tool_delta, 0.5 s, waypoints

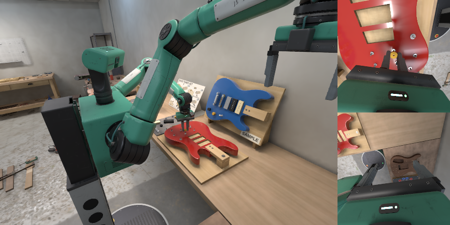R 271 113 346, 0 100 0, 49 0 -87, 110. L 75 550 932, 0 100 0, -98 0 -20, 19. Base. Camera 655, -3 41 91, 100 6 0

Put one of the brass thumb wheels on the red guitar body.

R501500501500500500500 L500500514500500500481 B500500500
